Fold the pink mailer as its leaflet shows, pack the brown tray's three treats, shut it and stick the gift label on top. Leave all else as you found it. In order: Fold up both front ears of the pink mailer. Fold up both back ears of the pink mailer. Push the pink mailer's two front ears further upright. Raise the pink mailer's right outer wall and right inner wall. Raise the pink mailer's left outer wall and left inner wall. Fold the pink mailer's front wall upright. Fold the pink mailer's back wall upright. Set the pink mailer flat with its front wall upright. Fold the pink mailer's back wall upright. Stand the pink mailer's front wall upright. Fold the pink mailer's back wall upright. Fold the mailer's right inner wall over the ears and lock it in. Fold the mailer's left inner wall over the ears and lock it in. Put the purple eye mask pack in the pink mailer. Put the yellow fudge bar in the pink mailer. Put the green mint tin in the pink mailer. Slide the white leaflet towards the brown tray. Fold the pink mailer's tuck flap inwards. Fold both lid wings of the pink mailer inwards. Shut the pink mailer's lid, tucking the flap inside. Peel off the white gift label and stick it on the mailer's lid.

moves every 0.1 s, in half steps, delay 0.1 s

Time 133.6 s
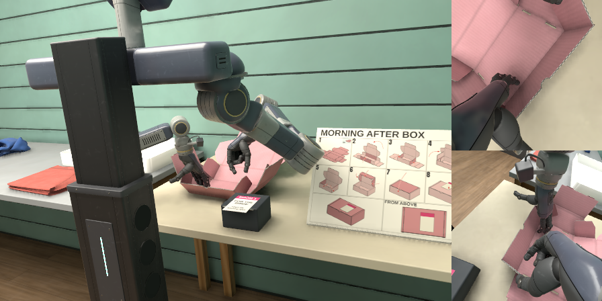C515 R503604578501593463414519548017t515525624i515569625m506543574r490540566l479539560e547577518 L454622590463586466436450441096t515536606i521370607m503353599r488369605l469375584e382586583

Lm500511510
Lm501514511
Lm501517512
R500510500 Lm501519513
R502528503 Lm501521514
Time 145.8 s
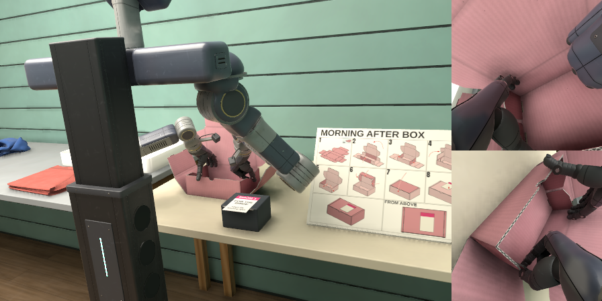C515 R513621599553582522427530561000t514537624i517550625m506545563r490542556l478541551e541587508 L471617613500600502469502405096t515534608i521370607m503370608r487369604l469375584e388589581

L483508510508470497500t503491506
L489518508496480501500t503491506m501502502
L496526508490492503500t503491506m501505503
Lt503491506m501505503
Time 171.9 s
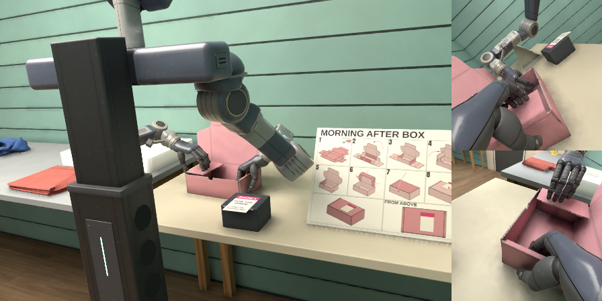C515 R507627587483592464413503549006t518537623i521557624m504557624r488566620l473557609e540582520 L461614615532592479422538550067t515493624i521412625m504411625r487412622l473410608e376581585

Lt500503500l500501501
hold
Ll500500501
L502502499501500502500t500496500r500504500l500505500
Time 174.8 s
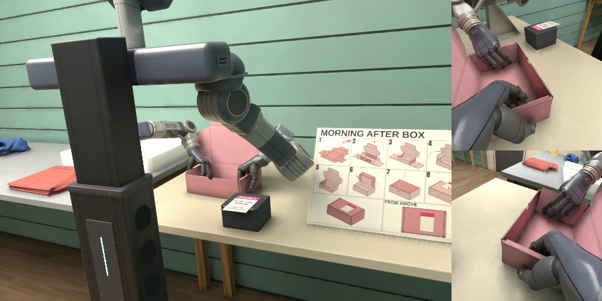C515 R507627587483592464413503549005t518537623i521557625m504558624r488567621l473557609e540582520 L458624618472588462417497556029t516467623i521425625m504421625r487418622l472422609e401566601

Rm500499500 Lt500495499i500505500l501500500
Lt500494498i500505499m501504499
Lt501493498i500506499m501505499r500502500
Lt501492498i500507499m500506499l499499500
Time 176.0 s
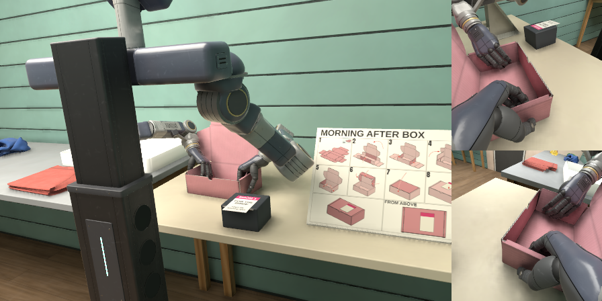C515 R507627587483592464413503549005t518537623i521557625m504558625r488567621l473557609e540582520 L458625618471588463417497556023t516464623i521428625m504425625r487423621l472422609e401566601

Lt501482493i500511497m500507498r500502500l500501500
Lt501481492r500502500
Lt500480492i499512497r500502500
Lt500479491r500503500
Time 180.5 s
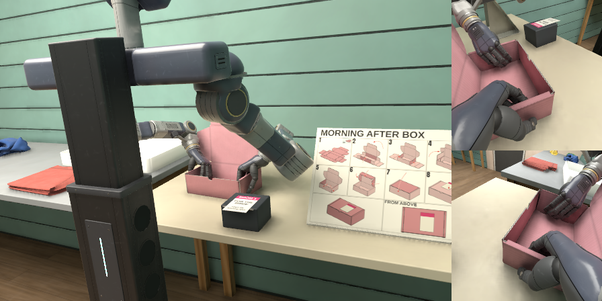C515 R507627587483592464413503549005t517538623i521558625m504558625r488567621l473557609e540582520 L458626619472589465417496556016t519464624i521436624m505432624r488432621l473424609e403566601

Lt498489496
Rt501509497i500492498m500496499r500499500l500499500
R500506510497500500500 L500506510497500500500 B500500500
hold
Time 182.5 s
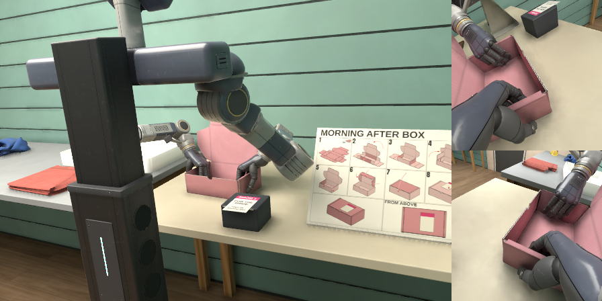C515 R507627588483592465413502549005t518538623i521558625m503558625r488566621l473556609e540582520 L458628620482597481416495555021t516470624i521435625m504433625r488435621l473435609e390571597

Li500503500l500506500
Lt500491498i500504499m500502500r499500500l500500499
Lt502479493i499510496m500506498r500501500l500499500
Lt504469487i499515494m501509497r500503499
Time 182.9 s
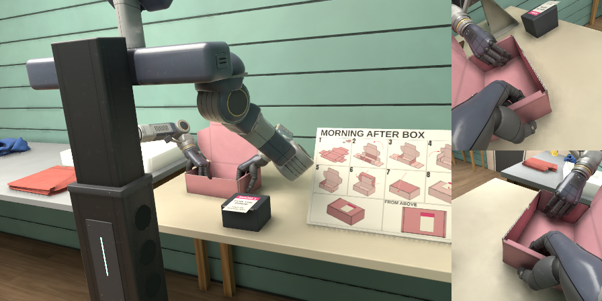C515 R507627588483592465413502549005t518538623i521558625m504558625r488566621l472556610e540582520 L458628620482597481416495555013t515465623i521440625m504434625r488434621l472439609e390571597

Ll500501500
Lt503476489m500505499r500504499l501502499
Li500512496l501502499
L500504497500500500500i500513496m500503500
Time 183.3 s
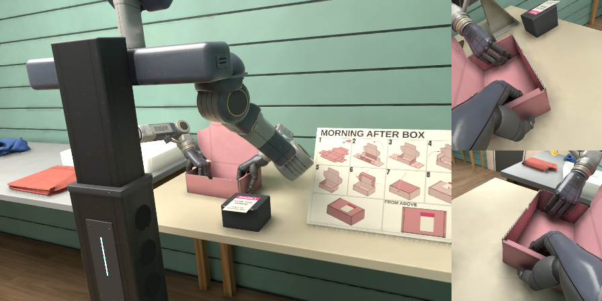C515 R507627588483592465413503549005t518537623i521557624m504557625r488566621l472556609e540582520 L457628620482597481416495555005t516461622i520442624m504441623r488438620l473440609e389571597

L499504498498500497500t503477490i500514495m500504499r500500501
L497502500495498494500t502476489i499515494
Rt502511497i499493498l501499500 L496502498494496492500m500505498e495502496
L496504498494496489500r500501500
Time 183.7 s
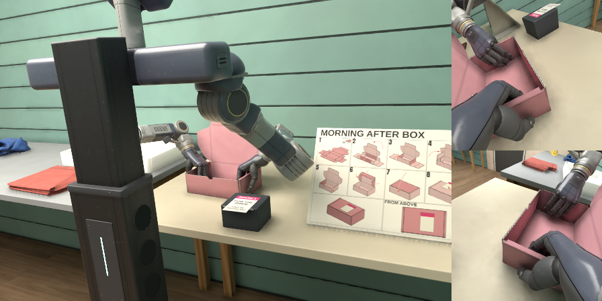C515 R507627588483592465413503549005t518537623i521557625m504557625r488566621l472556610e540582520 L457628620486597478416500554004t516461622i521442624m504441623r488438621l473440608e389572597

L497504500494496489500
L497504500493496490500
L497504500493496490500
L497504500491494492500t502475488r500502500
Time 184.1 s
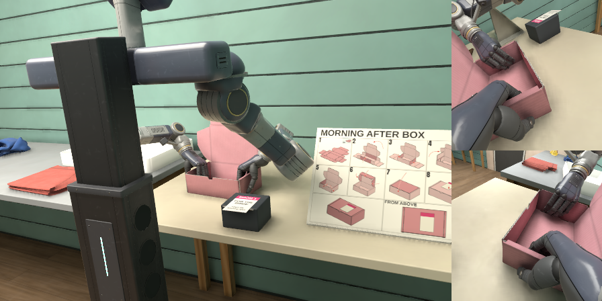C515 R507627588483592465413503549005t518537624i521557625m504557625r488566621l472555610e540582520 L457628620493597476416507553004t516461622i520443624m504442623r488439620l473440609e388573595

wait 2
Rt502512496 Li500513495r500501500
Lr500501500
hold
Rl499500500 Lr500502500
L498504501492496503500t501478491i499511496r500501500l500499500
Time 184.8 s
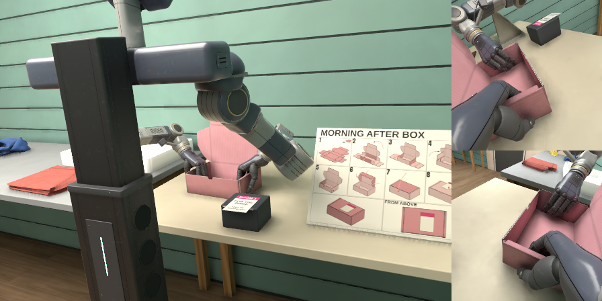C515 R507627588483592464413503549005t518537624i521557625m504557625r488566621l472555610e540582520 L457628620495597475415509553004t515462623i521443624m504442623r488441621l473440608e387573595

L500504500487498512500t501482493i499509497m500502499
L502506499481500521500t500485494i500508497
L503508500477500527500t500486495i500507497m500501499
L501510502476500528500t501486495i500505498
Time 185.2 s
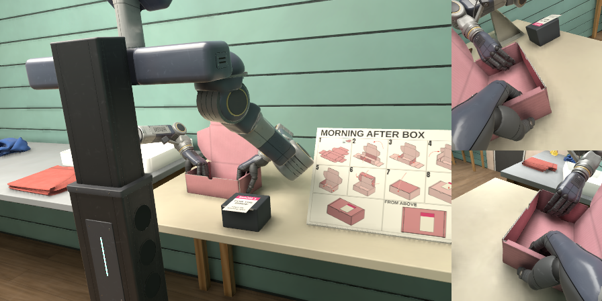C515 R507627588483592465413503549005t518538624i521558625m504557625r488566621l471555610e540582520 L458627620485594470416504554005t514463623i521444625m504443623r488442621l472439609e395570599

L498516501475498526500t501486495i500503499m500498501l501499501
L497524500475498523500t502485495i500504499
L496528501475498521500t502485495
L494530499474496519500t502486495l500501500
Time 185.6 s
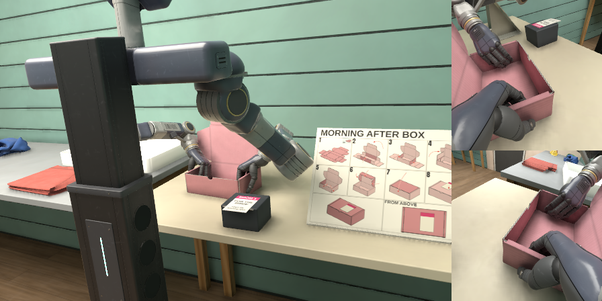C515 R507627588483592465413502549005t518538624i521558625m504558625r488566621l471556610e540582520 L458626620474590464417499556007t514465624i521445624m504442623r488442621l473438609e403566601

Rt503510496i500490496m500495498l501500499
R506512505497500500500t498507497i500489497m500494498r500499500 L504506505494502499500
Rl502498499 Li499502499l501501500
Lt500486495i499505498m500501500r499500500
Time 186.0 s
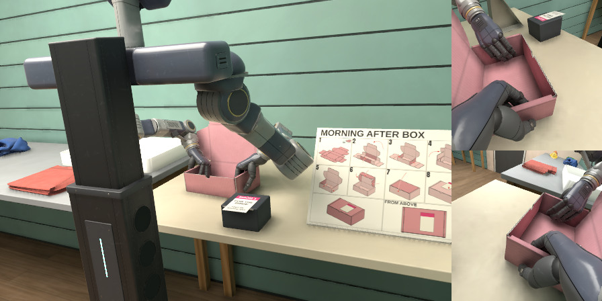C515 R506626589483592466412501548005t518542622i521562626m504561626r488566621l471557609e540582521 L458627625473592472417493556006t516463623i522443625m504441624r488441621l472439609e404565601

Rt499509496i500493498m500497499
Rt500511495r500499500 Ll501501500
R500500493499502498500t500506498i500496499m500499500 L493504490490492503500t501492498i500503499
R497498492502504496500t500500501i500499500m500499500r500500499 L491502492494494499500t502498499i500499500m500499500r501500500l500499500
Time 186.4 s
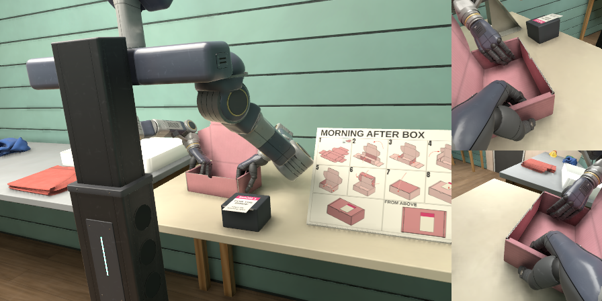C515 R507627589482592466413501549005t517540623i521560626m504559625r488565621l472556609e540582520 L459627624473590467418496556007t515465624i521445624m504442623r487442621l472440609e405565602

R494496492504506495500t500498501i500501500m500501500r500502500l500501500 L488500491498496497500t502500499i500497500m500498500r501499500l500498500
R496496491505508494500t500497500i500502499m500502499r500504500l500502500 L487498489500496497500t501501499i500496500m500496500r500497500l500496500
R496496491506508495500t500496499i500503499m500503499r500505501l501502500 L487496489502496496500t501503499i500495500m500495500r500496500l500495500
R495494494506508495500t500492500i500507500m500507500r500507500l500509500 L490496490504498495500t500506501i500493501m500494501r500493500l500492500
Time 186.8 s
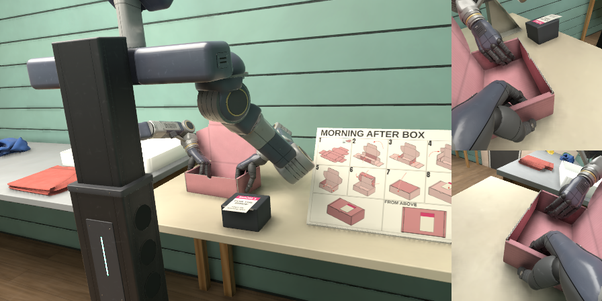C515 R506626588484594469416503553010t517537623i521562625m504561625r488567621l472558609e540585515 L458626622476592468417497556011t516466623i521441624m504439623r488440621l472438609e398567600

R496484495511506492500t499492500r500506500l500509500 L494486492511500492500t500508501i500491501m500493501r500492501l500491500
R495464494519504486500t499491501i500505500m500506500r500504500l500512499 L495468494519500486500t499506501
R497442492526502481500t498491501i500505500m500506500r500504500l501509500 L496448495524498482500t499507500i500493500m500495501r500494501l501494500e437500489
R494424492529500479500r500501500l500507500 L495432496527498483500m500496501r500496500e440494489
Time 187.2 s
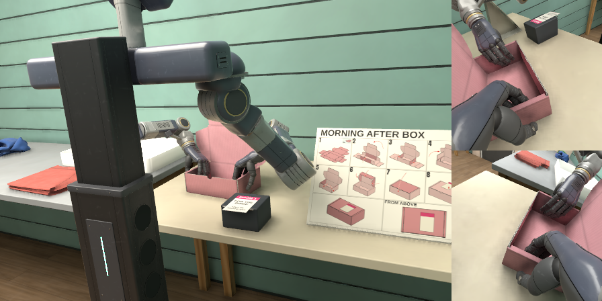C515 R506622588489597478418504557024t517529623i521568626m503568625r488574621l472568609e540586511 L457623621482595476417498555026t516473624i521433625m504432624r488432621l472429609e391569599

R509418488526500481500t499493500i500506500m500506500r500503500l500506500 L487426499525496484500e443494487
R539424482521502487500t499487500i500512500m501512500r500510500l500513500 L469428505518490484500l500499500e440498482
R565438474514502492500t500480500i500519500m501519500r500516501l500519498 L446442510509482486500e434504471
R583458468508502494500t500480500i500518500m500518500r500516500l500517497 L425468513502474486500e431514457
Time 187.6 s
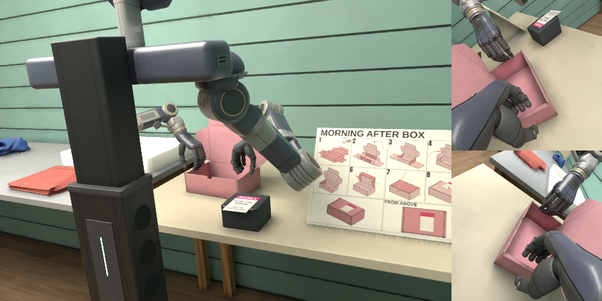C515 R511604585503600499419503559048t515516624i521579626m504579625r487581621l472582610e545584504 L452606623497600494413500550035t515478624i521428625m504428625r488428621l473426609e373569593

R593470468506504495500t500487500r500510500 L412488515498470487500
R595474474508506497500e525484467 L405494516496470488500
R600474484506506495500 L405494516496470488500
R601474495506504495500 L407494516497468490500
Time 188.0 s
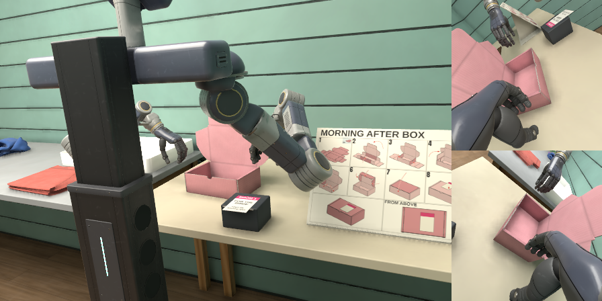C515 R532597580506600505421502562080t515499624i521594626m504594625r487594622l473595607e550581497 L433603627508599494405509529035t515478624i521428625m504428625r488428621l473426609e359574580

R600472508506504495500 L407494516497470490500e461512447
R600472518506506495500 L406496514496470488500e466508451
R596472526508506494500 L406494514496470488500e473508453
R593474531508504494500 L406494514496470488500e478508457
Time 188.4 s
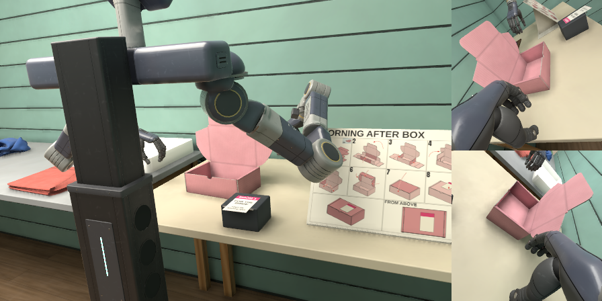C515 R554591583510599509424502565080t515499624i521594626m504594625r487594622l473596607e556573498 L413602630519598495402519506035t515478624i521428625m504428625r488428621l473426609e352577568

R592474537508504497500 L425496513497474492500e485504469
R591474542508504497500 L462498506
R573478535506504495500 L491500502500498500500
R536490516 L502500499500500500500
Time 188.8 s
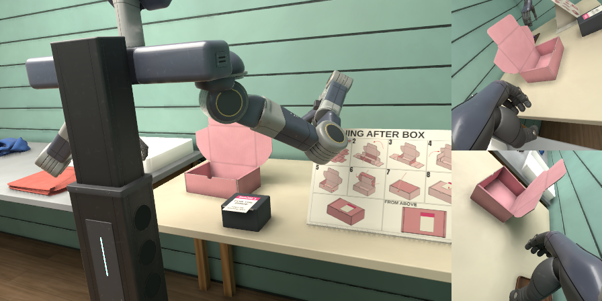C515 R574586592513598514426500567080t515499624i521594626m504594625r487594622l473596607e560563506 L401601633524597496403524491035t515478624i521428625m504428625r488428621l473426609e350578564

R508498501
R498498497
hold
hold
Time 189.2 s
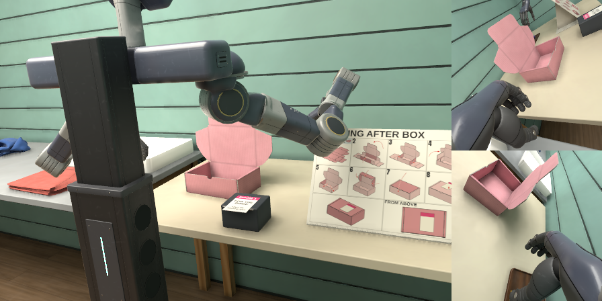C515 R577585593514598515426500567080t515499624i521594626m504594625r487594622l473596607e561562507 L401601633524597496403524491035t515478624i521428625m504428625r488428621l473426609e350578564

hold
hold
R499500496
hold
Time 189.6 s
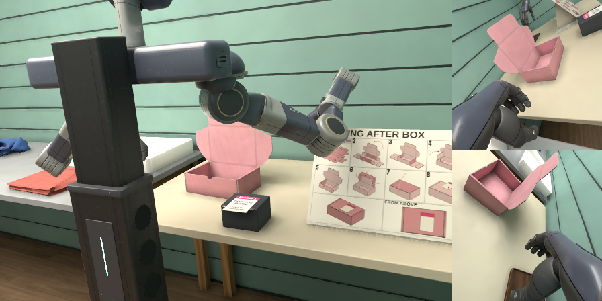C515 R577585593514598515426500567080t515499624i521594626m504594625r487594622l473596607e560562507 L401601633524597496403524491035t515478624i521428625m504428625r488428621l473426609e350578564

hold
hold
Re506490495
R499498498e517472483
Re524458475
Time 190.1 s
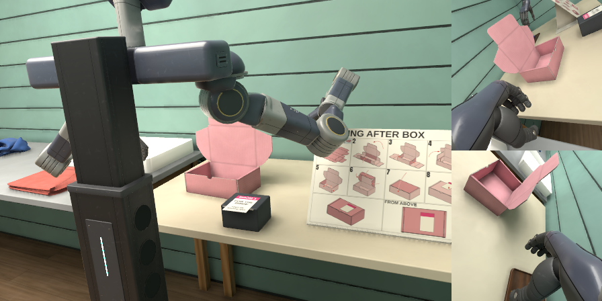C515 R576585593514598515426500567080t515499624i521594626m504594625r487594622l473596607e561562506 L401602633524597496403524491035t515478624i521428625m504428625r488428621l473426609e350578564

Re524452475
Re521450477
Re519446481
Re515446484
